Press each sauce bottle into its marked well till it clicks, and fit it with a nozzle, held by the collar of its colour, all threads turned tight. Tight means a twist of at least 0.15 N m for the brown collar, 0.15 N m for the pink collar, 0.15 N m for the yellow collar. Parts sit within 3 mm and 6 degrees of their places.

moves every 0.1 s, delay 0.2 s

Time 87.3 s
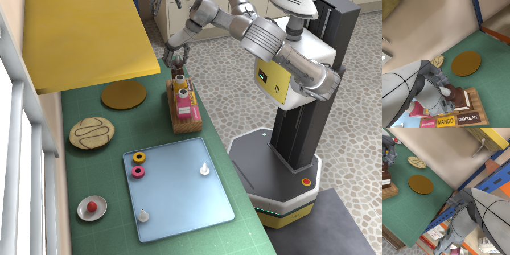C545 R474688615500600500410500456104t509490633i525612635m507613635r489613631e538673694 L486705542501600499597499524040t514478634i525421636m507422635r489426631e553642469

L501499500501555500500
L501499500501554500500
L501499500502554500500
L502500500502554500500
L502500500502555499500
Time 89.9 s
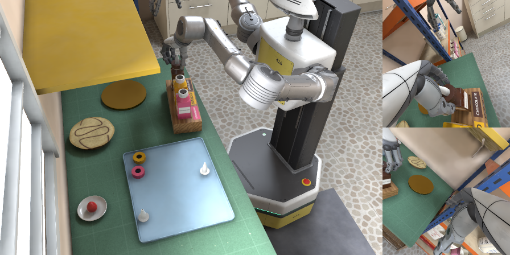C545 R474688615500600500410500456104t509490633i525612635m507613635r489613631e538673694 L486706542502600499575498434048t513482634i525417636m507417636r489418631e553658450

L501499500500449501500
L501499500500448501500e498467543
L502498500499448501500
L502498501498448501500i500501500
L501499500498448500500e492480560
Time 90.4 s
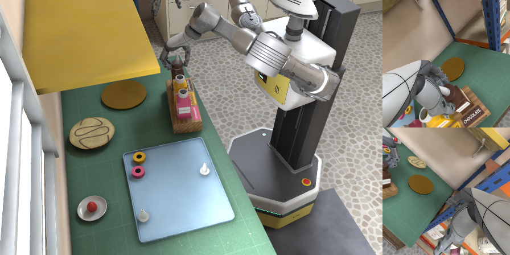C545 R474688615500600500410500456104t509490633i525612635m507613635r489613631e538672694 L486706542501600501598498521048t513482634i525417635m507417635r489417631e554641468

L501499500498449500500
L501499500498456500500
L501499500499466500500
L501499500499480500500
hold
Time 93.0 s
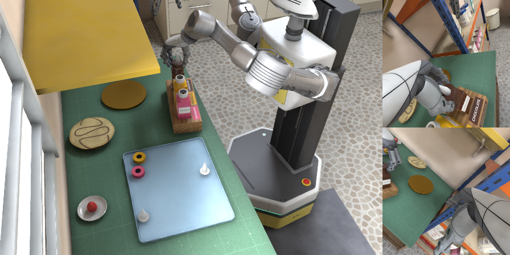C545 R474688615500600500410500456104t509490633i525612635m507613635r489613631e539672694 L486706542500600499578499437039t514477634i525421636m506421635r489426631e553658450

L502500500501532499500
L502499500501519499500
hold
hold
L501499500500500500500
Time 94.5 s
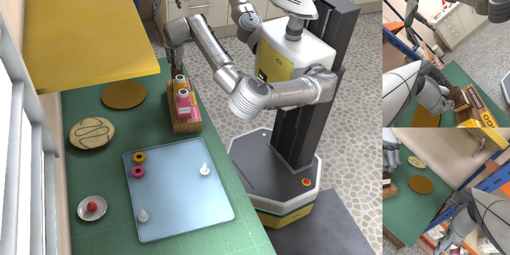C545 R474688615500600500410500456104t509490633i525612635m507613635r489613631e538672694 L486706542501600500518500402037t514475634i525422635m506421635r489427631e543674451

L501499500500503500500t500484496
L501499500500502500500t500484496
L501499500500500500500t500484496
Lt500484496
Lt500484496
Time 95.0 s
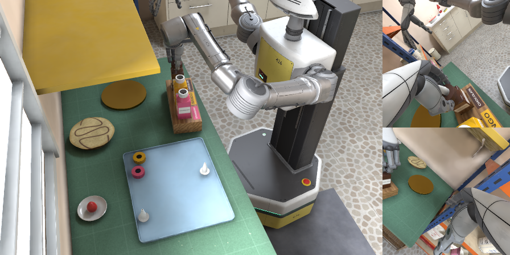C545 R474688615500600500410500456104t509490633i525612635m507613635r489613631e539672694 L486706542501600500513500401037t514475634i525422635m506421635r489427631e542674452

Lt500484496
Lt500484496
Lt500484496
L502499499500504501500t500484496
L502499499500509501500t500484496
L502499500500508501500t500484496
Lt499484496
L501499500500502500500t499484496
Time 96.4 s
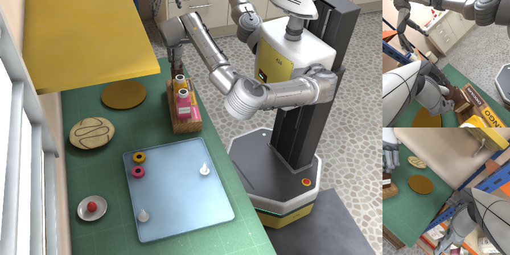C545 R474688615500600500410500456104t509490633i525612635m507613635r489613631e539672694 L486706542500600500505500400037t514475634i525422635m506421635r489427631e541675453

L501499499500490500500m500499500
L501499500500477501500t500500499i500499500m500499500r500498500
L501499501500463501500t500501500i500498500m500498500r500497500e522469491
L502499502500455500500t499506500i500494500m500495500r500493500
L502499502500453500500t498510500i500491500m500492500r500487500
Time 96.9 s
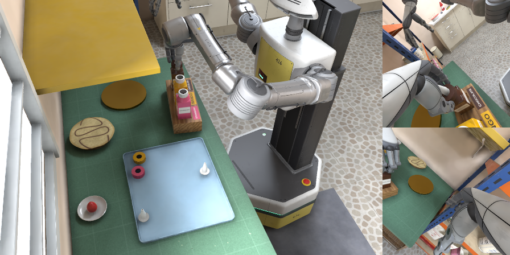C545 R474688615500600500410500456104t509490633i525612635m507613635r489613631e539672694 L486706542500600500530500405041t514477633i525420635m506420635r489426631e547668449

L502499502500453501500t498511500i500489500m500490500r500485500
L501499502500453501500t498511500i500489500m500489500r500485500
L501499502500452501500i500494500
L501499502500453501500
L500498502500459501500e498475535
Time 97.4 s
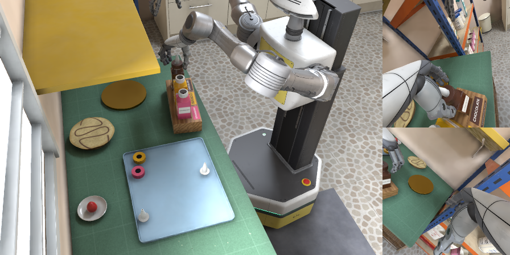C545 R474688615500600500410500456104t509490633i525612635m507613635r489613631e538672694 L486706543501600500591499460069t512491634i525406635m506406635r489406632e555649457

L501499501499469501500
L501499501499481501500m501500500
hold
L501499499
hold
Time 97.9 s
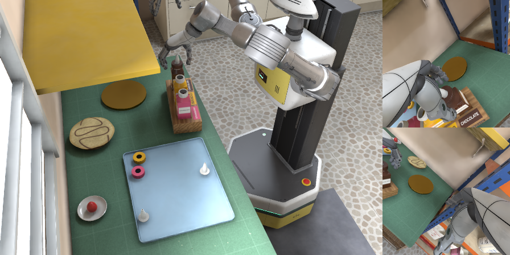C545 R474688615500600500410500456104t509490633i525612635m507613635r489613631e538672694 L486706544500600500599500515073t511494634i525405635m506404635r489404632e554641469

Lt500498500i500501500m500501500
L502502500500499500500t501495500i500504500m500504500r500504500
L502507500t501494500i500505500m500505500
L501512500t501494500i500505500m500505500r500504500
L501515499t501495501i500505500m500505500r500505500
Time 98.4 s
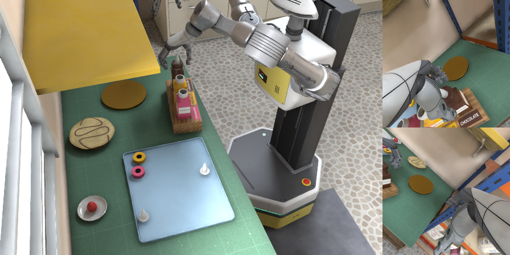C545 R474688615500600500410500456104t509490633i525612635m507613635r489613631e538672694 L486707544500600500599500515067t512491634i525407635m507406635r489406632e554641469

L501516499t501496501i500505500m500505500r500505500
L502515500t501496500i500505500m500505500r500505500
L501511500t501497500i500505500m500505500r500505500
L501508500t501497500i500505500m500505500r500505500
L502504499t501496500i500505500m500505500r500505500
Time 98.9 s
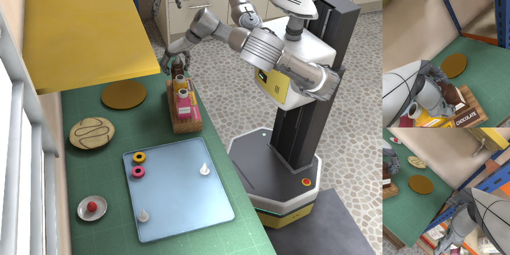C545 R474688615500600500410500456104t509490633i525612635m507613635r489613631e538672694 L486715544500600500599500516052t513483634i525415635m507414636r489413632e551645468

Lt500501500i500505500m500505500r500505500
Lt500498500i499501500m500501500r500506500
L501500500t501481496i499509498m500505498
Lt503464490i498517496m499508497r500504499
Lt505456486i498523494m499511497r500507498
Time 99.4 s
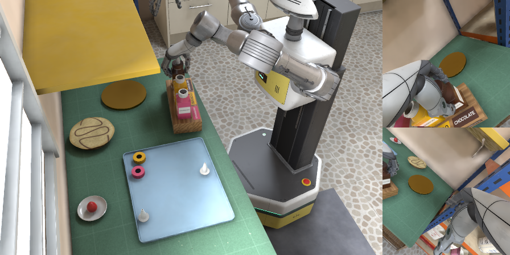C545 R474688615500600500410500456104t509490633i525612635m507613635r489613631e538672694 L486717544500600500599500515047t513483634i525420636m507419636r489420632e550645468

Lt504459486m500512497
L502495499t504458485i498525493m500513496
L501488499t504458485e504493503
L501485500t504458485
L502488500t504458485
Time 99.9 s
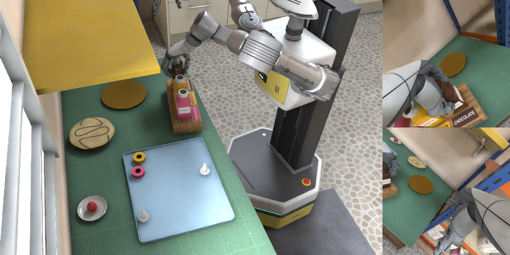C545 R474688615500600500410500456104t509490633i525612635m507613635r489613631e538672694 L486716543500600500599500515044t514480634i525420635m507420635r489420632e551644468

L502498500t504458485
L501509499t504458485
L501520499t504458485
L501526500t504458485
L502521500t505458485r500506499
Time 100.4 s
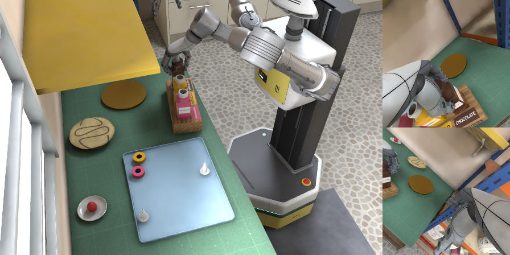C545 R474688615500600500410500456104t509490633i525612635m507613635r489613631e538672694 L486716544500600500599500516044t514480634i525420635m507420635r489420632e550645468

L502520500t504458486
L501520499t504458486
Lt504458486i498524494
L502520499t504462489i499522495m500512498r500505499
L502512499t501482497i499510498m500505499r500502500
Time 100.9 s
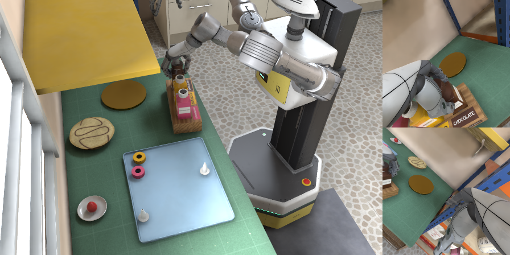C545 R475688615500600500410500456104t509490633i525612635m507613635r489613631e538672694 L485718544499600500599501515043t514480633i524420635m506420634r489420631e549646468

L502501499t500501500i500500501m500500501r500500501
L502497500i500499500m500499500r500499500e503496503
L502496500
L503493500t500499500i500499500m500499500r500499499
L503490500t500500499i500498500m500498500r500498500
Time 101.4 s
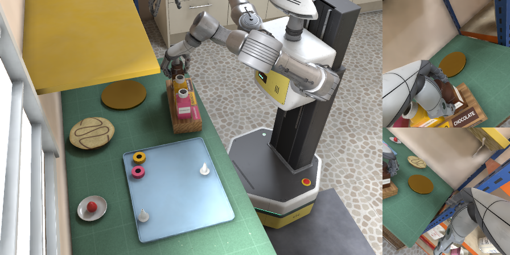C545 R474688615500600500410500456104t509490633i525612635m507613635r489613631e538673694 L485717544500600500599500516048t513483633i525419635m507418635r489419631e551645469

L502483499t499505500i500495500m500494500r500494500
L501474499t499506501i500492500m500491500r500493500
L501465500t499504501i500494500m500494500
L502459500i500498500m500499500
L503464489500501500500t500499500i500501500e515488496
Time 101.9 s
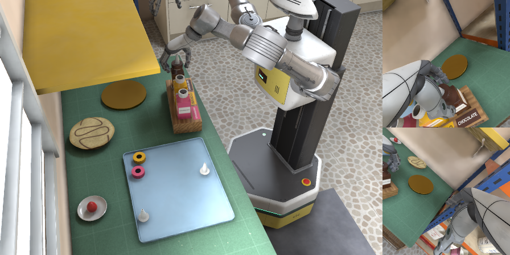C545 R474688615500600500410500456104t509490633i525612635m507613635r489613631e538673694 L486706544500600500599500515062t512488634i525410635m507410635r489411631e554641469

L504474475500502500500
L506486460500503500500
L508495450500504500500
L509501444500505500500
L510505441500506500500e529516455
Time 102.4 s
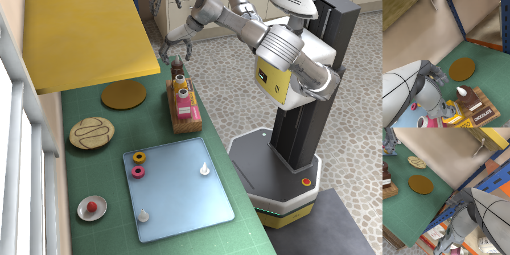C545 R474688615500600500410500456104t509490633i525612635m507613635r489613631e538673694 L487695529500600500599500511060t512487634i525411635m507411635r489411631e564640457

L511510439499506500500e532518457
L512513439500505500500e534521459
L513517439500505500500
L515519440500505500500
L517522442500505499500
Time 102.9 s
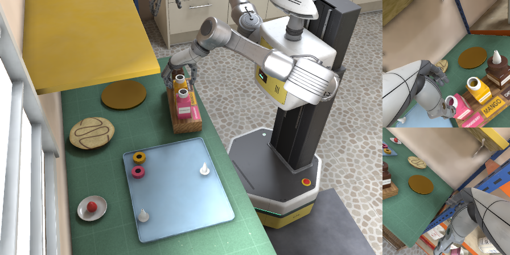C545 R474688615500600500410500456104t509490633i525612635m507613635r489613631e539672694 L492701497499600500600501501060t512487634i525411635m507411635r489411631e582650433

L519524444500505499500e539524473
L520525445499505500500e540523477
L521526446499505500500e541522481
L521527446500505500500e540522484
L521527448500505500500e537520488
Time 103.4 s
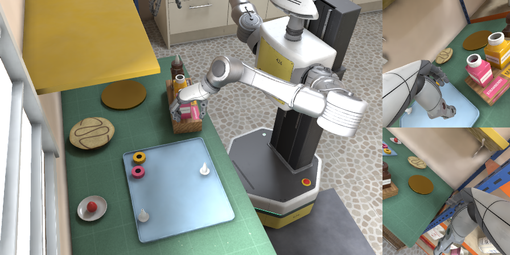C545 R474688615500600500410500456104t509490633i525612635m507613635r489613631e539672694 L501714467500600500600500491060t512487634i525411635m507411635r489411631e603663419

L520525451500505500500e533517491
L518523457500505500500e527514494
L515518466500504500500
L511513475499503500500
L507507486
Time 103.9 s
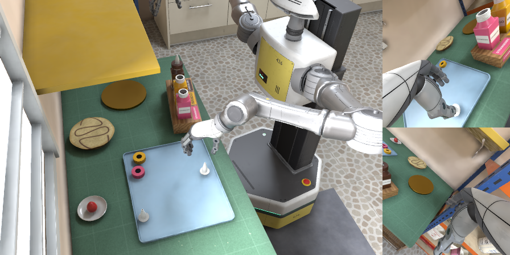C545 R475688615500600500410500456104t509490633i525612635m507613635r489613631e539672694 L510727443499600500598501482060t512487634i525411635m507411635r489411631e620672414

L503503495
hold
hold
hold
hold
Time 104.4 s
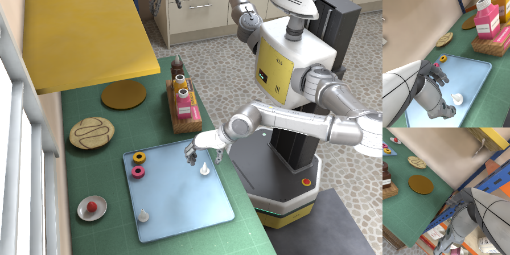C545 R474688615500600500410500456104t509490633i525612635m507613635r489613631e539672694 L511729440500600500598500481060t512487634i525411635m507411635r489411631e622673414

L501501500501500500500t500497500i500502500m500502500r500502500
L501504500t501495500i500505500m500505500r500505500
L500508500i500505500
L500510500t501496500i500505500m500505500r500505500
L501512500t501496500i500505500m500505500r500505500
L501512500i500505500r500505500
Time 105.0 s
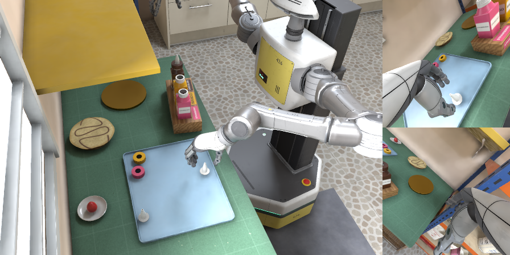C545 R474688615500600500410500456104t509490633i525612635m507613635r489613631e539672694 L511732440500600500598500481049t513482634i525417635m507416635r489416631e621674413

L501512500t501497500i500505500m500504500r500505500
L501511500t501496500i500505500m500504500r500505500
L501510500i500505500m500504500r500505500
L501508500t501496500i500505500m500504500r500505500
L501506500500500500500t501496500i500505500m500504500r500505500
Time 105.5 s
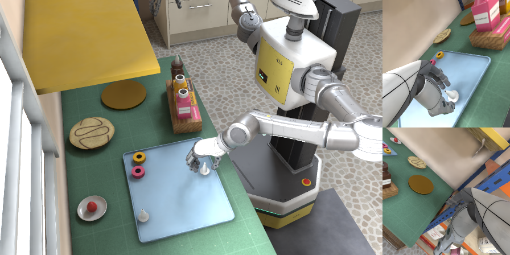C545 R474688615500600500410500456104t509490633i525612635m507613635r489613631e539672694 L511738440500600500598500481036t514477634i525425635m507423635r489424631e621676412

L501504500i500505500m500504500r500505500
Lt501497500i500505500m500504500r500505500
Lt501497500i500505500m500504500r500505500
Lt501496500i500505500m500504500r500505500
Li500506500m500504500r500505500
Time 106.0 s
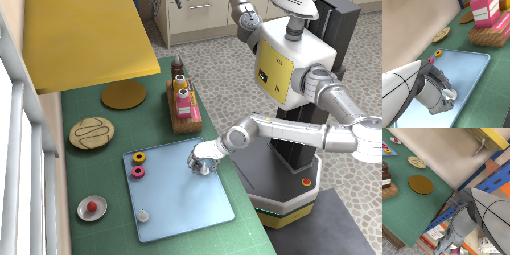C545 R474688615500600500410500456104t509490633i525612635m507613635r489613631e539672694 L511740440500600500598500481025t515472634i525433636m507429635r489432631e620677412

Lt501496500i500506500m500504500r500505500
Lt501496500i500506499m500504500r500505500
Lt501496500i500506499m500504500r500505500
Lt500501500i500501500m500505500r500505500
Lm500505500r500505500
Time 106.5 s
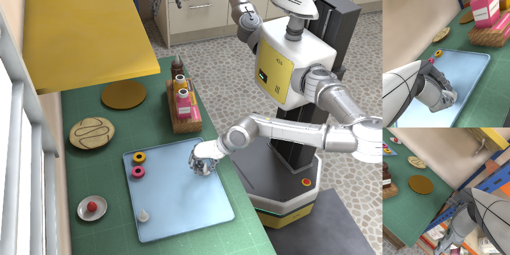C545 R474688615500600500410500456104t509490633i525612635m507613635r489613631e539672694 L511740440500600500598500481013t516467634i525440635m506436635r489440631e620677412

Lm500505500
Lm500505500
Lm500505500
Lt501494499i499503499m500500499r500501500
Lt501489498i499505498m500500499
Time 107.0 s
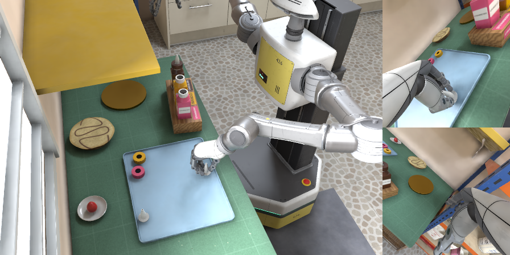C545 R474688615500600500410500456104t509490633i525612635m507613635r489613631e539672694 L511740440500600500598500481012t515470634i525440636m507442636r489445631e620677412

Lt501489498
Lt501491498i500505498m500503498r500501500
Lt500492498i499506498
L501498500t500493499r500501500
L501493500t500494499i499505499m499503499
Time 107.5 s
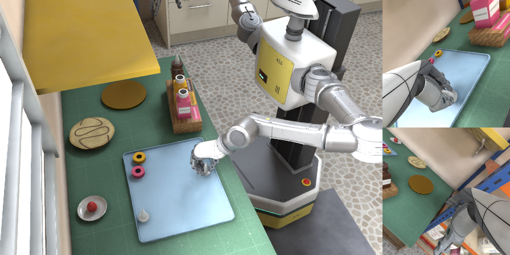C545 R474688615500600500410500456104t509490633i525612635m507613635r489613631e539672694 L511740440500600500598500481009t516467634i525441635m507441635r489446631e621677412

L501486500t500494499i499504499
L501476501
L500468503t500494498m500502499e499489504
L497463514e494485505
L494461528t500494499e487483506
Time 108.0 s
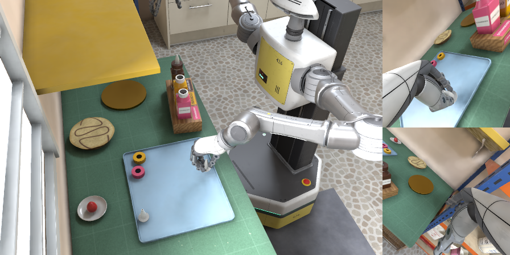C545 R475688615500600500410500456104t509490633i525612635m507613635r489613631e539672694 L511731440500600500598500481010t516467634i525441636m506441635r489447631e621674413

L491460540t500494499m500501500
L489460547
L488462550t500493498
L487464552t500492498m500502499
L487467554t500492498i499505498e465476515
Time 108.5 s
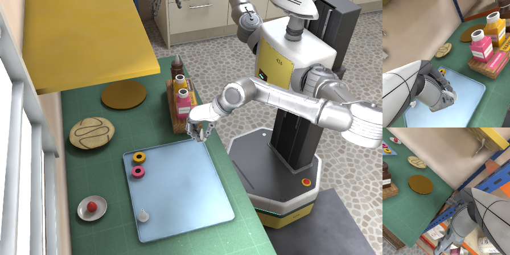C545 R474688615500600500410500456104t509490633i525612635m507613635r489613631e538672694 L506711460500600500598500481010t516467634i525441636m506441636r489447631e611664417

L487469555t500493498m500503499e464474519
L486473556t500493498e463475522
L485477557t500493498e461478525
L484483559t500492498m500502499e459480527
L483489559t500493499i500504499e458481530
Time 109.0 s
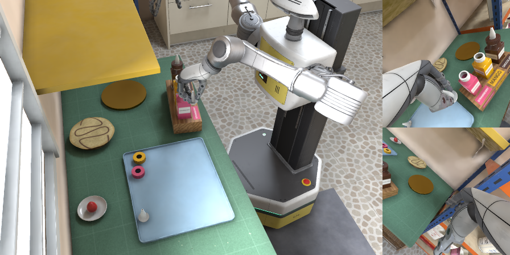C545 R474688615500600500410500456104t509490633i525612635m507613635r489613631e538673694 L499696490500600500598500481010t516467634i525441635m506442636r489447631e593652428

L484496556t500494499m500501499
L485500550t500494499
L489504539t500493498m500502499
L493506527t500492498i499505498
L497504513t500493498
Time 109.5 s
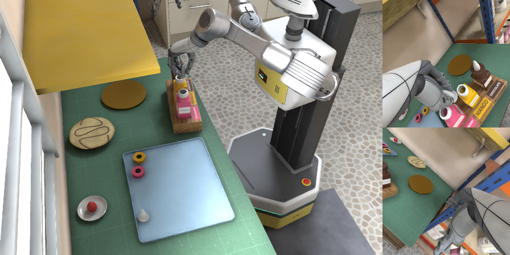C545 R474688615500600500410500456104t509490633i525612635m507613635r489613631e538672694 L490694517501600500598499481010t516467634i525441636m506441635r489447631e573644443

Lt499495499i499504499
Lt499495499
Lt499495499
L501500500t500494498
L500501501t500494498
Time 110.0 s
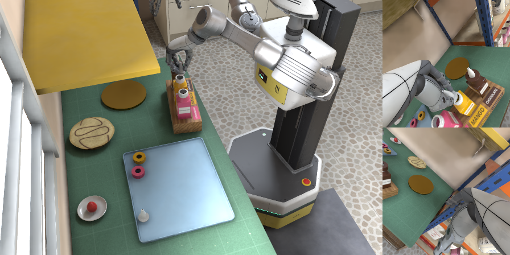C545 R474688615500600500410500456104t509490633i525612635m507613635r489613631e538672694 L489696521500600500598500481010t516468635i525442636m506441635r489447631e571644445

L499503501t500494498
L498504500t500495498
L499504500t499495499
L501504500t499495499
L502505500t500494499m500501499e499500501
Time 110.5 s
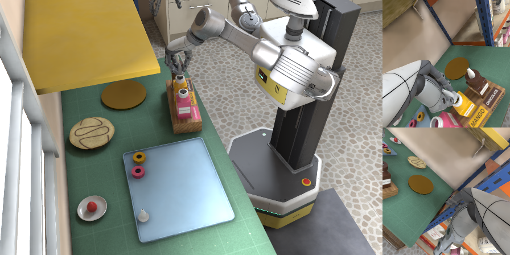C545 R474688615500600500410500456104t509490633i525612635m507613635r489613631e538672694 L488697521500600500598500481010t516468634i525442636m506441635r489447631e569645445

L501505499t500494499
L501505499t500494499
L501505499t500494499
L502505500t500495499
L502504500t500495499i499504498
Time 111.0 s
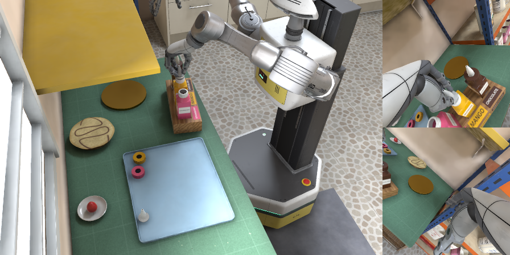C545 R474688615500600500410500456104t509490633i525612635m507613635r489613631e538672694 L488701521500600500598500481010t516467634i525442636m506441635r489447631e569646445

L501503499t500495499
L501502499t500494499
Lt500494498i499503499m500501500
Lt500493498
Lt500492498i499504499
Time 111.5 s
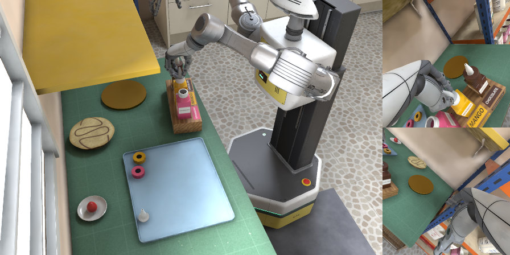C545 R474688615500600500410500456104t509490633i525612635m507613635r489613631e538672694 L488702521500600500598500481010t516467634i525442636m506441635r489447631e569646445

Lt500492498
Lt500493499
Lt500497500i500501500
L501500500t500501500i500499500m500499500
L502499500r500499500
L502497500i500499500r500498500
L502491499500499500500t500501500i500499500m500498500
L501484499500498500500t500502500i500497500m500497500r500497500
L501476500500497500500t499505500i500493500m500493500r500493500
L501470500500496500500t499507500i500487500m500488500r500487500
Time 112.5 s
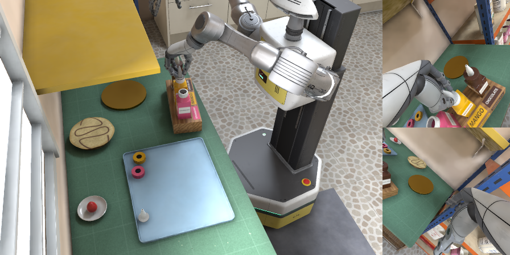C545 R474688615500600500410500456104t509490633i525612635m507613635r489613631e538672694 L488699521500600500598500482014t515470634i525440636m506439635r489445631e569645446

L497478490500495500500t499509500i500485500m500486500r500483500
L490492478500494500500t498510499i500486499m500487500r500482500e503499498
L483506466500494500500t498511499i500488499m500488500r500487500e501507492
L479515459499495501500t498511500i500489500m500489500r500486500e499514487
L478523454499495501500t498511500i500489500m500489500r500487500e497520484
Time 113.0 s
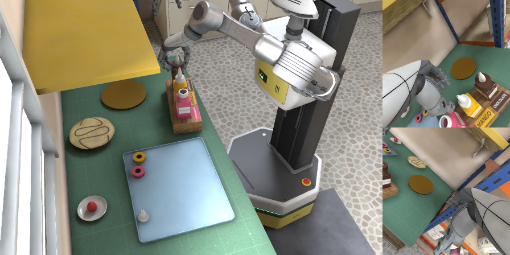C545 R474688615500600500410500456104t509490633i525612635m507613635r489613631e538672694 L484692514501600501600499491047t513483634i525420635m506420635r489422631e571643446

L477527451500495500500t499508500i500491500m500491500r500488500e497522483
L476531450500495500500t499504500e495523484
L476533451500495501500t500501500e494524485
L477534452500494501500t500498500e494525486
L478535452500494501500t500497500e493525488
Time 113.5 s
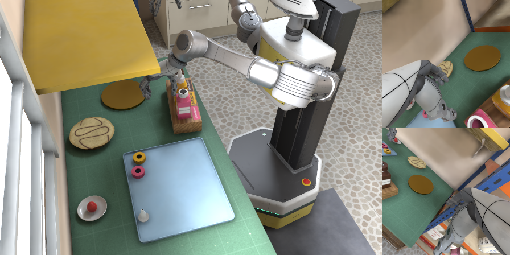C545 R474688615500600500410500456104t509490633i525612635m507613635r489613631e539672694 L470706489501600500600499500070t511494634i525408635m507407635r489407631e570654437

L478535453499495501500
L479535454499495501500
L481533457500494501500
L482530461500494501500
L486523470
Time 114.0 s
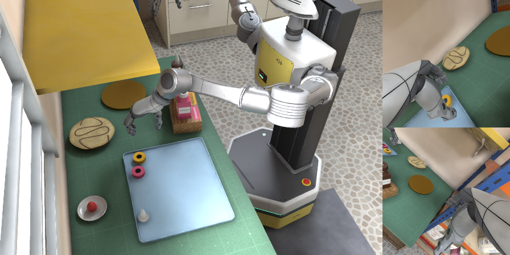C545 R474688615500600500410500456104t509490633i525612635m507613635r489613631e539672694 L458725465500600501599500510068t512491634i525407635m507407635r489406631e566667432

L490516479499497501500
L496508489
L499502496
L501499499500500500500e497498503
hold
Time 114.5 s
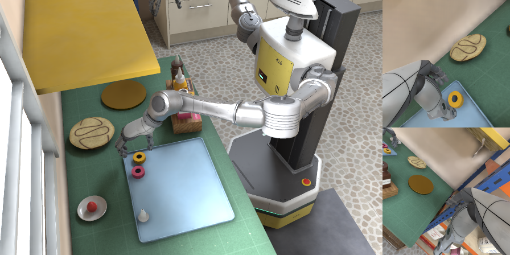C545 R474688615500600500410500456104t509490633i525612635m507613635r489613631e539672694 L453733455500600500599500515068t512491634i525407635m507407635r489406631e563673431

hold
L502503500500500501500t500499500i500502500m500501500r500501500
L502508500t501496500i500506500m500505500r500505500
L502514499t501495500
L502516499t501495500i500506500m500505500r500505500
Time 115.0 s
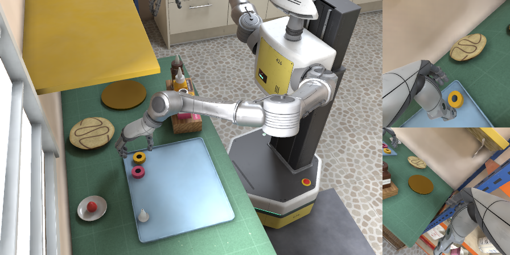C545 R474688615500600500410500456104t509490633i525612635m507613635r489613631e539672694 L453735455500600500599500515065t512490634i525410635m507409635r489408631e563673431

L502516499t501496500i500505500m500505500r500505500
L501514499t501496500i500505500m500505500r500505500
L501511500t501496500i500505500m500505500r500505500
L501508500t501496500i500504500m500505500r500505500
Lt501496500i500504500m500505500r500505500
